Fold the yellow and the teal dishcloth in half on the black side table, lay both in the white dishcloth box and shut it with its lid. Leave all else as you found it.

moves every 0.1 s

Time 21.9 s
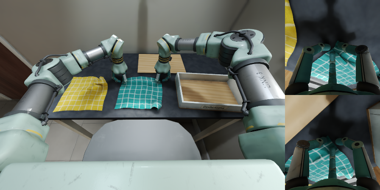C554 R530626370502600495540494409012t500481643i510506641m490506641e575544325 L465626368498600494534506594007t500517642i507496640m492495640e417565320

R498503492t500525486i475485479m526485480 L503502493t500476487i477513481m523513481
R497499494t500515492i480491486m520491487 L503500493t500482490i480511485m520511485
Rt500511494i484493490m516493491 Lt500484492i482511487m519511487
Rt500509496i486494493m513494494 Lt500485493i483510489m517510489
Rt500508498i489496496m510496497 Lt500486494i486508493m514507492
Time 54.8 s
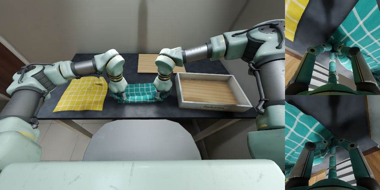C554 R526624336503600493542493409011t500486646i511507646m489507646e586537320 L468624333498600492533508594011t500514646i511494646m488493646e404568314

Rt500495500 Lt500506500i506496501
Ri502501500m498501500 Lt500501500m498499500
hold
R500499499
Li499500500
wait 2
R500489499t500491500i508504500m492504500 L500489499t500509500i508496500m493495500
R500479500t500483500i515508500m485508500 L500479500t500517500i515492500m486491500
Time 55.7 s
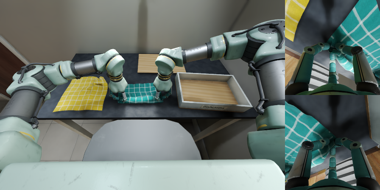C554 R526624336503600493542493409019t500482646i515509647m485509646e586537320 L468624333498600492533508594019t500517647i515491646m485491646e403568314

R500465505 L498465505501500500500
R500457512501499500500 L496457512
R501459527502499501500i503502500 L491459525503499499500
R501466540504499501500 L487466537504499499500
R501474549504499502500 L483474546504499499500e499482501
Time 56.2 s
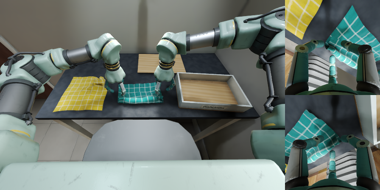C554 R526610342502600495543495410052t500466646i529517647m471517647e586528319 L466610340498600495533505594052t500534647i529483646m471483646e403558315

R501479552505499502500 L482479549504499499500
R500483547 L484483544504499499500
R501487538504500501500 L487487535504499499500
R501491524 L492491522
hold
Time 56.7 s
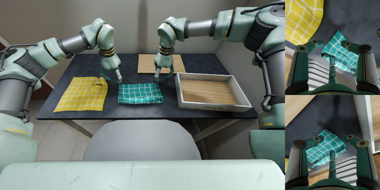C555 R526604359500600500543499410052t500466646i529517647m471517647e582527320 L460604356500600499531501595052t500534647i529483646m471483646e403553315

L498497504
hold
hold
hold
R499507499500498500500 L501507499500501501500
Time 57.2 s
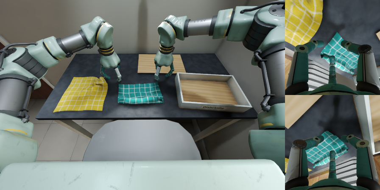C554 R526604361500600500543500410052t500466646i529517647m471517647e581527320 L460604357500600500531500595052t500534647i529483646m471483646e403553315

R499516500499497499500 L501516500499502501500
R498529500498495498500 L501529501498504502500
R498539501497495498500 L501539502497505502500
R498543500497495498500 L501543502498506502500
R499542499498496498500 L500542500498504501500
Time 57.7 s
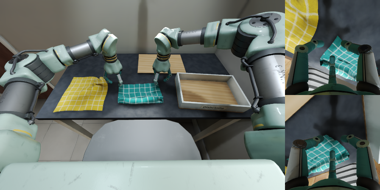C555 R525616361502600497548496413052t500466646i529517647m471517647e578533322 L460617358497600497536504593052t500534647i529483646m471483646e406558316

R499534499 L500533499499503501500
R499524499 L500524499
R500517499 L501517499
R500512499 L501512499
hold
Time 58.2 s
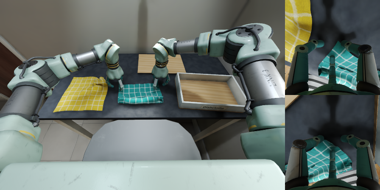C554 R525626361503600497550495413052t500466646i529517647m471517647e576540324 L460626358497600496538505592052t500534647i529483646m471483646e407564316

L500503499
L500501499
Rt500500501
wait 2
R500501496t500504500i496498500m504498500 L501501497t500497500i497502500m503502500
R499501494t500512500i489494500m510494500 L502501495t500489500i490506500m510506500
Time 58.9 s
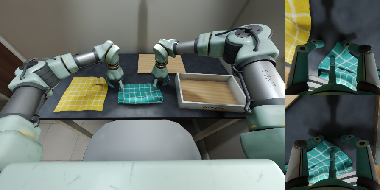C554 R525626362503600498550496413048t500467647i527516647m472516647e576541324 L460626358497600497538504592049t500533646i528484646m472483646e407565316

R498501493499500500500t500512500i489494500m510494500 L503501494i490506500
R498501493t500504499i498499499m502499499 L503501493t500491500i493504500
R498501493t500514494i483490491m517490492 L503501493t500487495i485509493m515509493
R498501493t500526487i470483480m530483481 L503501494t500476488i471516481m529517481
R497500494t500531482i465480472m535480472 L503500494t500470482i465520472m535520472
